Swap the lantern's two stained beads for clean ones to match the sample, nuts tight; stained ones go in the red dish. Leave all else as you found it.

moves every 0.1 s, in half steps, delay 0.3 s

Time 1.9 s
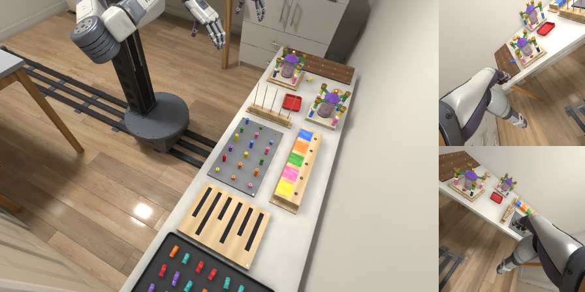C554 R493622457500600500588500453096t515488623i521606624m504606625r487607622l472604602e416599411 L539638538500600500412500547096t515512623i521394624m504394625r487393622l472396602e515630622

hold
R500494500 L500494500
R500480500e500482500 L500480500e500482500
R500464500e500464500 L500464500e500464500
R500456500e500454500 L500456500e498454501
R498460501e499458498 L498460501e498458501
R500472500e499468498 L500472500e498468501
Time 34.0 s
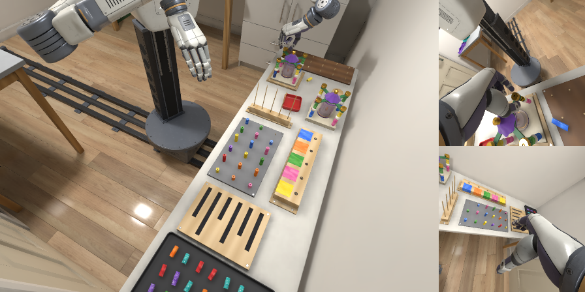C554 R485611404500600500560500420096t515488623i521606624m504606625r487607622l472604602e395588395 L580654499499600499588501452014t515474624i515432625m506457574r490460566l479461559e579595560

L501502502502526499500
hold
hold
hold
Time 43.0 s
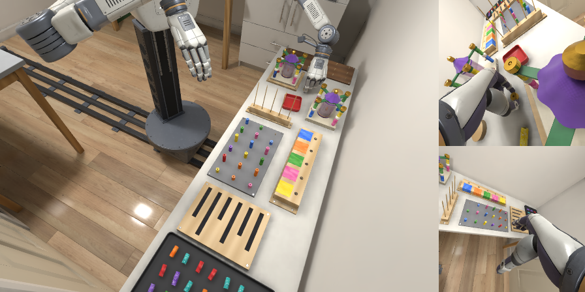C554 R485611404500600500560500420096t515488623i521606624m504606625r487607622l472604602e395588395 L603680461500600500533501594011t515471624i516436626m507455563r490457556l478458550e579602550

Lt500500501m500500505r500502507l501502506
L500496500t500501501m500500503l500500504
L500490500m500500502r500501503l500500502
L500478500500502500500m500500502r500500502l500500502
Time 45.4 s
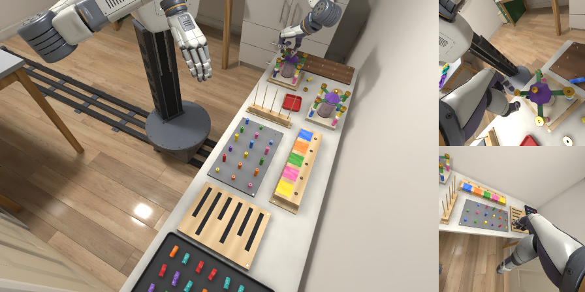C554 R485611404500600500560500420096t515488623i521606624m504606625r487607622l472604602e395587395 L572646477500600500560500420015t515474625i515432626m506456574r490459566l478461560e579584533

L498524501
L500514500
L499506498
hold
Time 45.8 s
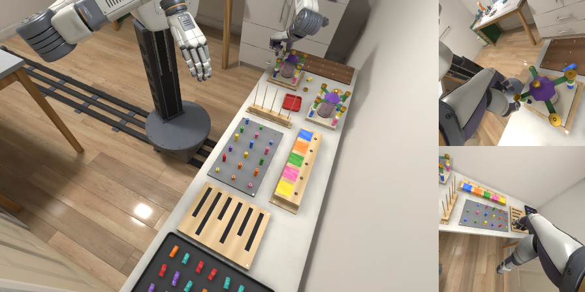C554 R485612404500600500560500420096t515488623i521606624m504606625r487607622l472604602e395588395 L570653479500600500541500409015t515474625i515432626m506456574r490459566l478461560e578586532

hold
Lt500497500i499502500
Lt500494500i500506500
L502500499t500494500
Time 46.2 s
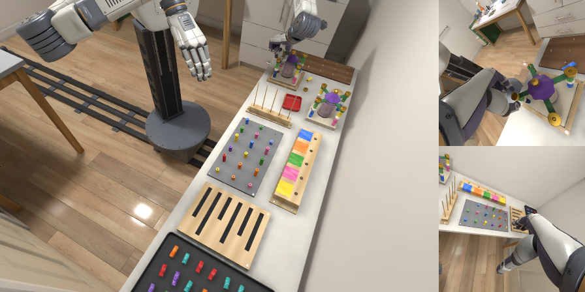C554 R485611404500600500560500420096t515488623i521606624m504606625r487607622l472604602e395588395 L569654479500600500541500409015t515474625i515432626m506456574r490459566l478461560e578587531

Lt500494500i500506500
Lt501495498i501506498l501500499
Lt502489496i502512496m500500497r500500497l501499498
Lt502485495i503516494l501500497
Lt501484495i502516494m500500497r500500497l501500497
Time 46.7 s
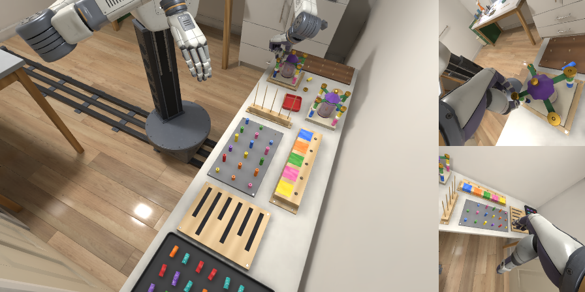C554 R485611404500600500560500420096t515488623i521606624m504606625r487607622l472604602e395588395 L570654479500600500542500409007t515469625i515437626m506456574r490459566l479461559e578587531

L501498502500496500500t501484495i502517494m500500497r500500497l501500497
L501498502500476500500m500500497r500500497
L500500500500452500500t502483495m500500497r500500497l500500498e503502520
L500500500498422501500m500500497r500500497l500500498
L500498500498400501500e507506555
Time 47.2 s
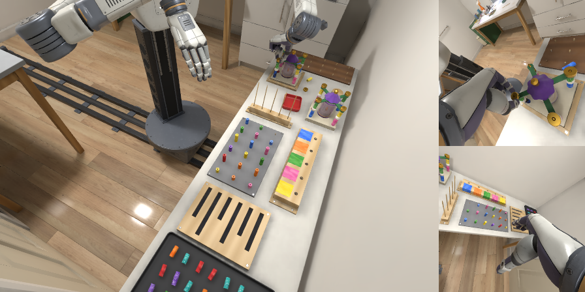C554 R485611404500600500560500420096t515488623i521606624m504606625r487607622l472604602e395588395 L570654479500600500544500410006t515468624i515438625m506456570r490459562l479461556e579587532

L500500500500388500500m500500497r500499497l500499498
L500498500500386500500e504504583
L500498500500386500500t505483495m500500497
L501500502498386501500e494500599
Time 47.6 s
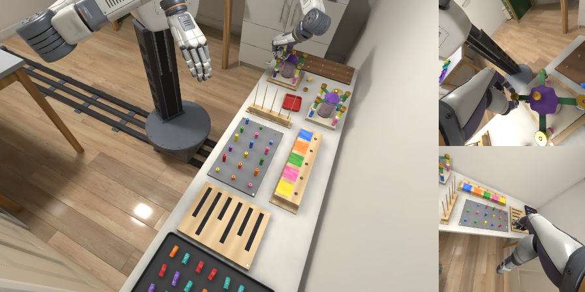C554 R485611404500600500560500420096t515488623i521606624m504606625r487607622l472604602e395588395 L570654479500600500587500451006t513468624i515438625m506456567r490460559l479461553e580588542

L501500502498384501500m500499498r499499499l500499499
L501498502500386500500
L501500502500392500500
L500500500499398498500
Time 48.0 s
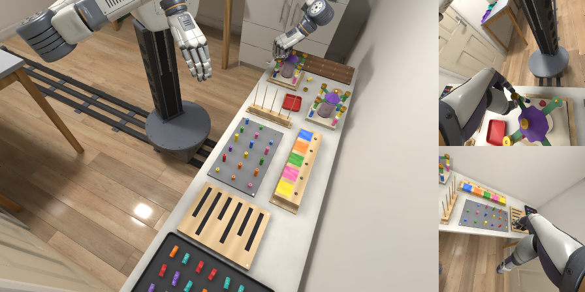C554 R485612404500600500560500420096t515488623i521606624m504606625r487607622l472604602e395588395 L570654478500600501595500531006t514468624i515438625m506456564r490459557l479460552e579589562

L498500501499408498500
L498500501499418498500
L498500501499424498500
L498500501500428500500e489498521
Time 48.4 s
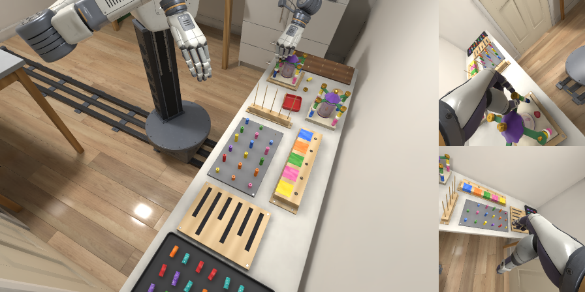C554 R485611404500600500560500420096t515488623i521606624m504606625r487607622l472604602e395588395 L570654479500600501547499588006t515468624i515438625m506455563r490458556l478459551e574590578

L498500501500426500500
L498500501500426500500t502484494r500499500l500499500
L500500500500422500500
L499500498500418500500
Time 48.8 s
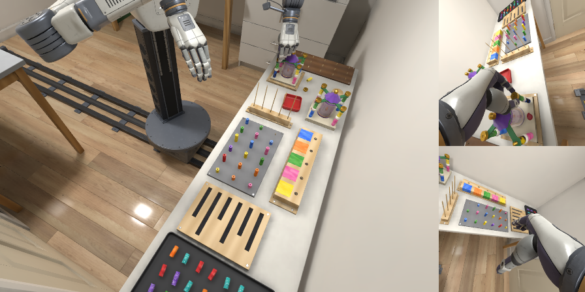C554 R485611404500600500560500420096t515488623i521606624m504606625r487607622l472604602e395587395 L570654479500600501495499600006t515468624i515438625m506455563r490458556l478459551e572590583

L499500498500410500500
L500500500500402500500e526494419
L502500499502392499500
L502498499502386499500e525492376
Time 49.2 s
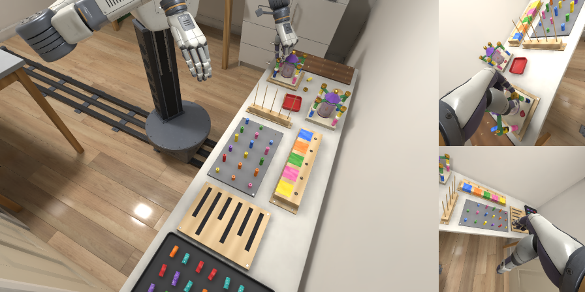C554 R485611404500600500560500420096t515488623i521606624m504606625r487607622l472604602e395587395 L570654479499600500441500581006t515468624i515438625m506455563r490457556l478458551e574590577

L500500500503384500500
L502498499503384500500e508502380
L499500498503388500500e500496393
L500500500503402500500e494480411
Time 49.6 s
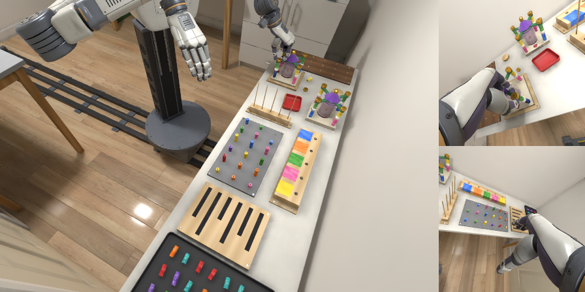C554 R485612404500600500560500420096t515488623i521606624m504606625r487607622l472604602e395588395 L570654479499600499401500517007t514468624i515438625m506455563r490457556l478458551e580589555

L500498500503426500500e493464439
L500498500503456500500
hold
L500500500501496502500e499492496
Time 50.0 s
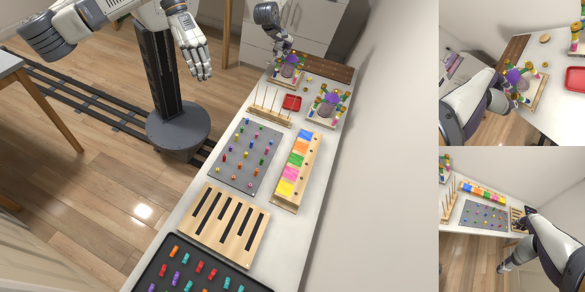C554 R485611404500600500560500420096t515488623i521606624m504606625r487607622l472604602e395588395 L570654479500600499416500446007t514469624i515439625m506455563r490457556l478458551e579586537

hold
hold
hold
L500498500500506500500t502490498i501509498
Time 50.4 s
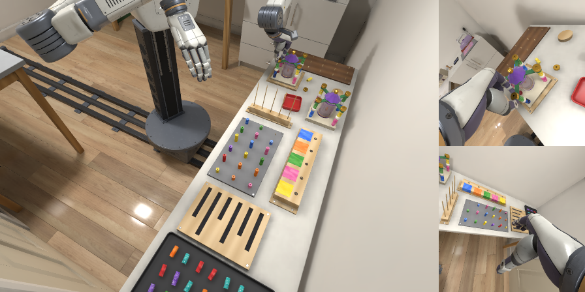C554 R485611404500600500560500420096t515488623i521606624m504606625r487607622l472604602e395588395 L570654479500600500424500436007t514469624i515439625m506455563r490457556l478458551e579584535

L500498500500514500500t500499500i500501500
L500498500500532500500t500502500i500498500
L500498500500552500500t500504500i500496500
L500498503500578500500
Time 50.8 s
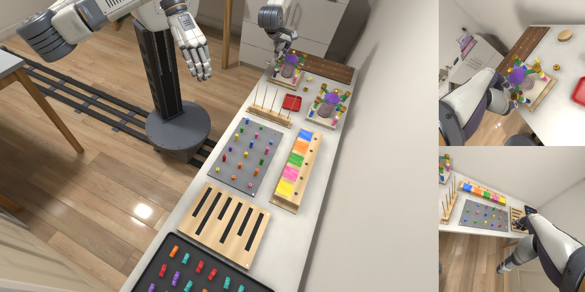C554 R485611404500600500560500420096t515488623i521606624m504606625r487607622l472604602e395588395 L570654479500600500422500438007t514469624i515438625m506455563r490457556l478458551e579584536

L500498503498600501500e501490583
L498498501498610501500i500499500m500500502r500501504l500500502
L498498501500614500500t501501500i500499500m500501506l501502505
L500498500499614498500i500499500m500501505r500503504l501504504e483514628
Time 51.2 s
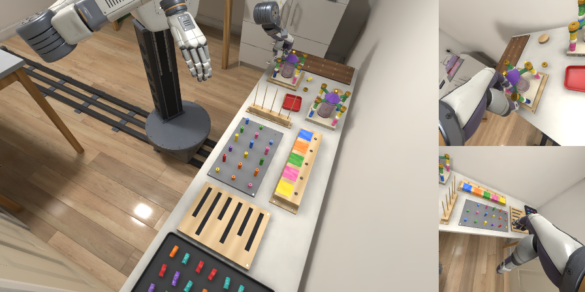C554 R485612404500600500560500420096t515488623i521606624m504606625r487607622l472604602e395588395 L570654479500600500403500477013t514473624i515434626m506455563r490457556l478458551e580582547

L500498500497612500500i500499500m500501508r500501505l501502505
L500498500498602501500r500501505l500500503
L501498502498592501500m500500505r500500504l500499503
L501500502498586501500l500500502
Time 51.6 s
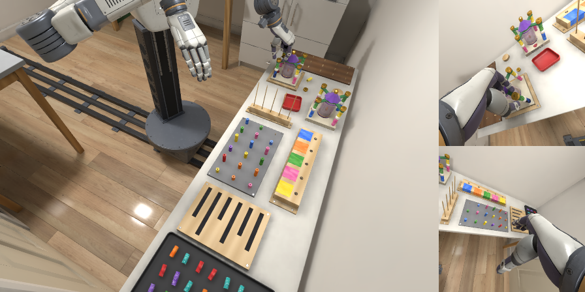C554 R485611404500600500560500420096t515488623i521606624m504606625r487607622l472604602e395588395 L570653479500600501417499555014t515474624i515433626m506456568r490460561l478461556e576585571

L502500499498580501500r500500501
L502500499498574501500
L502500499498572501500m500500501e499490498
L502500499498572501500
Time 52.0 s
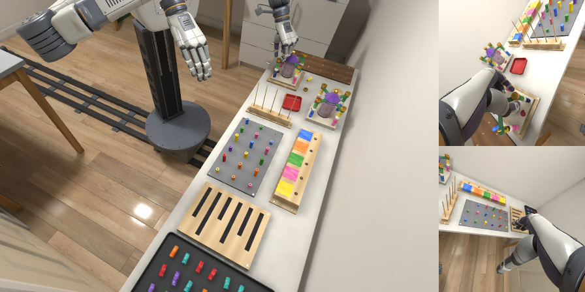C554 R485611404500600500560500420096t515488623i521606624m504606625r487607622l472604602e395588395 L569653479500600501469499595014t515474624i515432626m506456573r490460565l478461559e572588583

L502498499499574498500
L500500500500576500500
L500500500498586501500
L500500500498596501500
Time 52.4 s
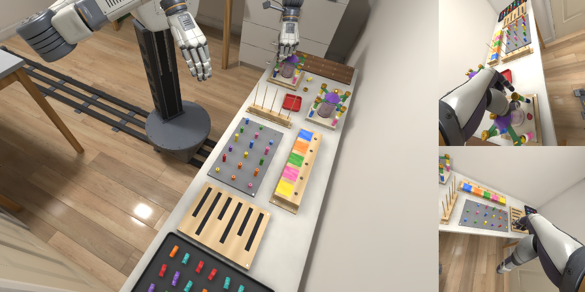C554 R485611404500600500560500420096t515488623i521606624m504606625r487607622l472604602e395588395 L570653479500600501520499598014t515474624i515432626m507456574r490460566l478461559e573586580

L499500498500604500500
L499500498500610500500
L499500498500614500500e516492396
L499502498500614500500
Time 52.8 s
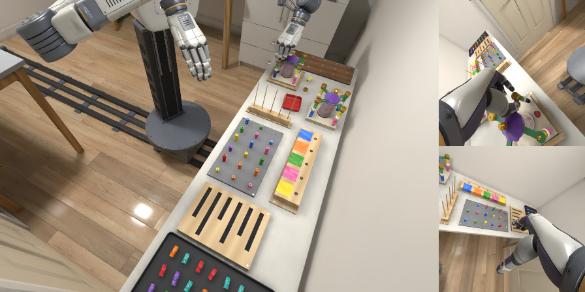C554 R485611404500600500560500420096t515488623i521606624m504606625r487607622l472604602e395588395 L570653479500600500574500567014t515474624i515432626m507456574r490460566l478461559e577586568

L500502500500614500500
L500504500502614499500e497494406
L501504502500612497500
L501504502500612497500e491486426
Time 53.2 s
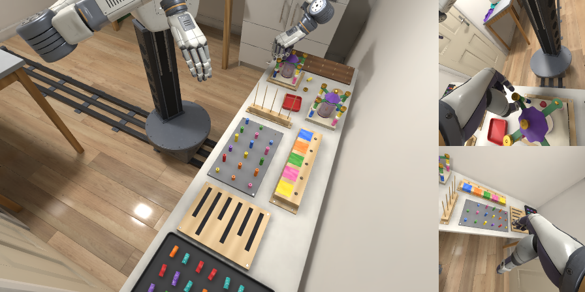C554 R485612404500600500560500420096t515488623i521606624m504606625r487607622l472604602e395588395 L569653479499600499600501492014t515474624i515432626m507456574r490460566l478461559e580585547

L501504502502596499500
L502502499502574499500
L502502499500544497500
hold
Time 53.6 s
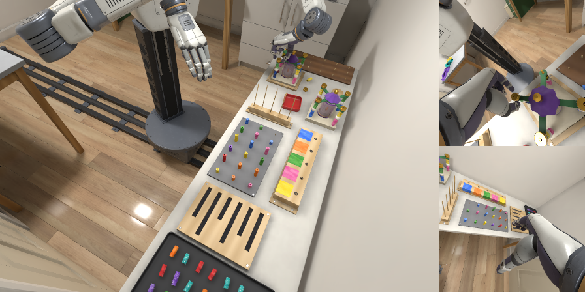C554 R485612404500600500560500420096t515488623i521606624m504606625r487607622l472604602e395588395 L569654479499600499564500423014t515474624i515432626m507456574r490460566l478461559e578583532

hold
hold
hold
Lt500495500i500506500
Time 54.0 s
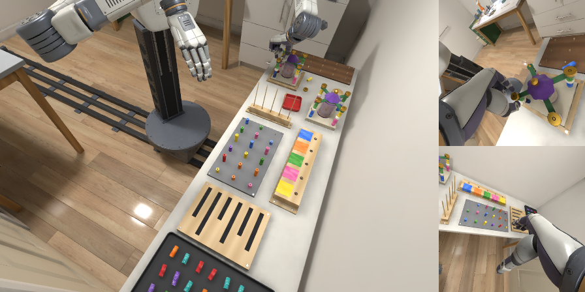C554 R485611404500600500560500420096t515488623i521606624m504606625r487607622l472604602e395588395 L570654479500600500541500409014t515474624i515432626m507456574r490460566l478461559e578583530

hold
Li500506500
Li500502500
Lt501495499i501507498m500500499
Lt501488497i502513496m500500497r500500497l501500497
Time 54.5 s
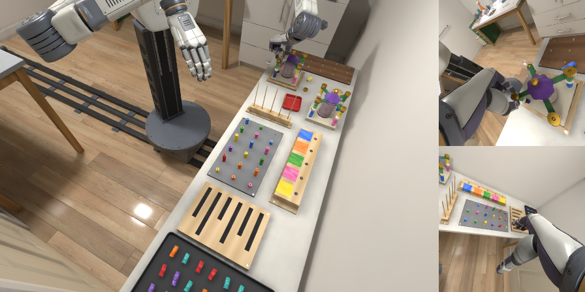C554 R485611404500600500560500420096t515488623i521606624m504606625r487607622l472604602e395588395 L570654479500600500542500409008t515470625i515437626m507456574r490460566l478461559e578583530

Lt502483494i503518493
Li503517494m500500497r500500497
Lt502483495i503518494m500500497r500500497l501499498
Lt501483495m500500497l501499498
Lm500500497r500500497l500500498
Lm500500497r500500497l500500498
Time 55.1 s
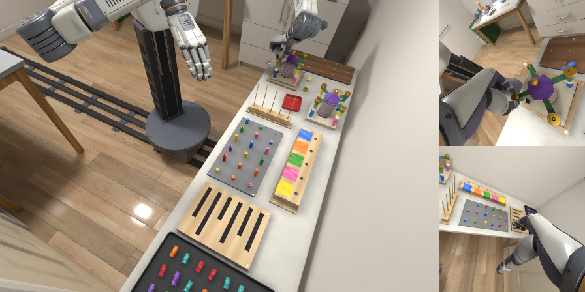C554 R485611404500600500560500420096t515488623i521606624m504606625r487607622l472604602e395588395 L570654479500600500542500409006t515469624i516439625m507456570r490460562l479460556e578583530

hold
Lt502483495m500500497r500499497l500499498
L502500499500490500500
L502500499500468500500m500500497l500499498
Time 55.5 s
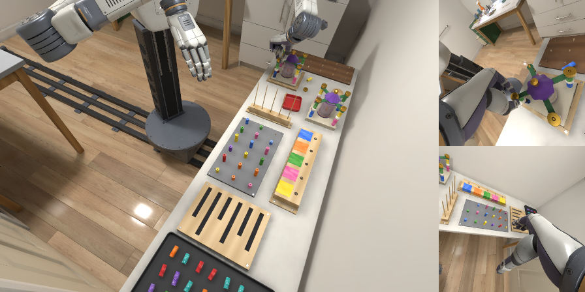C554 R485611404500600500560500420096t515488623i521606624m504606625r487607622l472604602e395588395 L570654479500600500542500409006t515469624i516439626m507456567r490460559l479460554e578583530

L500500500498440501500e504500522
L499500498498412501500m500499498r500499499l500499499
L500500500500394500500t503486496i502515495
L500500500500386500500t502488496i501514495r500498499e509512579
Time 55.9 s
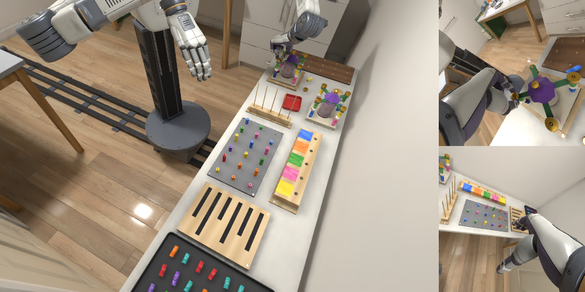C554 R485612404500600500560500420096t515488623i521606624m504606625r487607622l472604602e395588395 L570654479500600500561500421006t515468624i516438626m507456564r490459557l478459551e578583532

L500500500500384500500t502487496
L502500499498386501500t502485495i502517494e499504597
L502500499498386501500t502483495i503518494
L502500499500386500500
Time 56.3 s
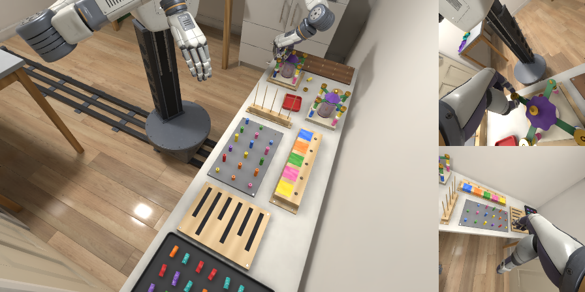C554 R485611404500600500560500420096t515488623i521606624m504606625r487607622l472604602e395587395 L570654479500600500599500488007t515469624i515438626m507455563r490457556l478458551e580585548

L500500500500388500500e479498600
L500500500499396498500t501484495
L501500502499404498500
L501500502498414501500
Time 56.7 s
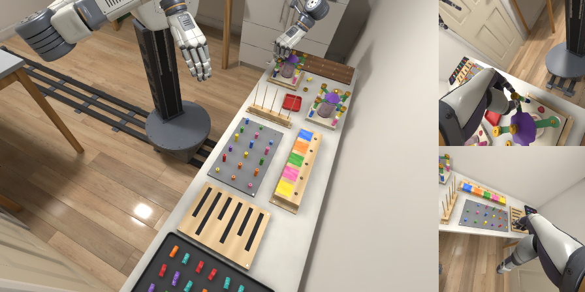C554 R485612404500600500560500420096t515488623i521606624m504606625r487607622l472604602e395587395 L570654478500600501576499564006t516468624i515438626m507455563r490457556l478458551e577586568

L500500500498424501500
L500500500500428500500
L500500500500428500500
L500500500500426500500
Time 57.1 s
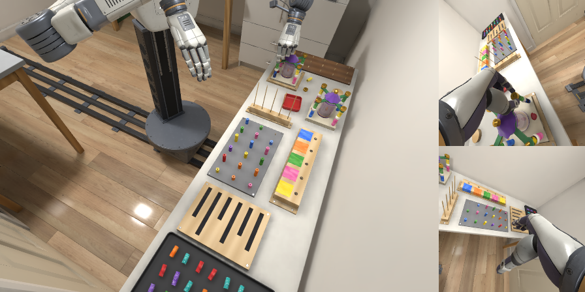C554 R485611404500600500560500420096t515488623i521606624m504606625r487607622l472604602e395588395 L570654479500600500524500597006t516468624i515438626m507455563r490457556l478458551e573587581

L500500500500426500500
L500500500500422500500
L502500499500416500500
L503500500500410500500
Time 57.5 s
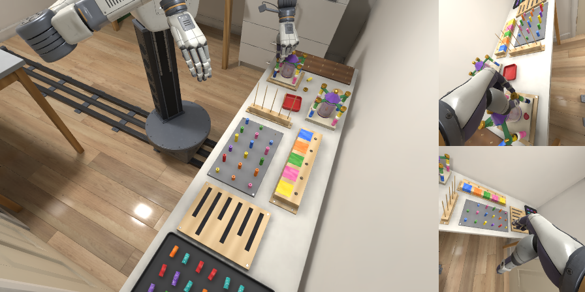C554 R485611404500600500560500420096t515488623i521606624m504606625r487607622l472604602e395588395 L569654479500600500472500596006t515468624i515438626m507455563r490457556l478458551e572588583

L502500499500398500500
L502500499501388502500
L502500499503384500500
L502500499503386500500e513496373
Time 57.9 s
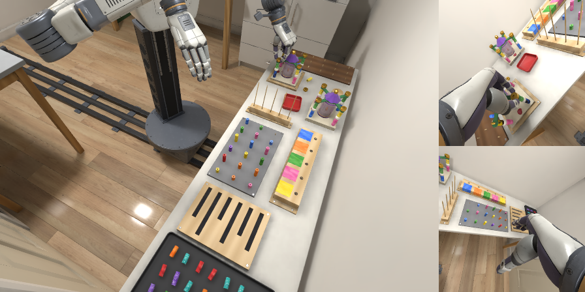C554 R485611404500600500560500420096t515488623i521606624m504606625r487607622l472604602e395588395 L569654479499600500420500560007t515468624i515438626m507455563r490457556l478458551e576587571

L500500500502384499500
L500500500502388499500e499498402
L500500500503408500500e495482425
L500500500501432502500e492466448
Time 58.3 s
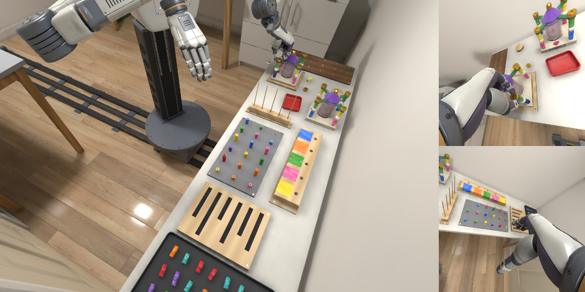C554 R485611404500600500560500420096t515488623i521606624m504606625r487607622l472604602e395588395 L570654478500600499402500482007t514469624i515439626m507455562r490457556l478458551e580587547

L498500501501462502500
L498500501501486502500t503488497i502512496
Lt503490497i502511496
Lt502488497i502513496
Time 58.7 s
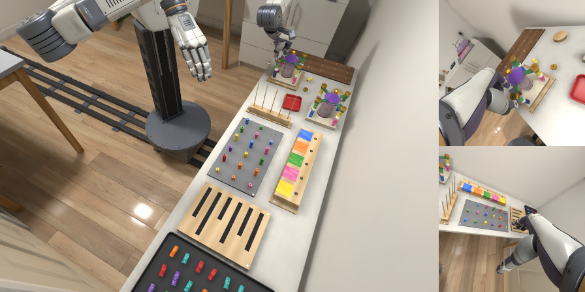C554 R485612404500600500560500420096t515488623i521606624m504606625r487607622l472604602e395588395 L570654478500600500423500436007t514469624i515439626m507455562r490457556l478458551e579582535

Lt502493498i501508498
L499500498500504500500t500497499i500504499
L500500500500510500500t500501500i500501500
L500500500500524500500t500502500i500498500
L500498500500542500500t500504500i500496500e502490522
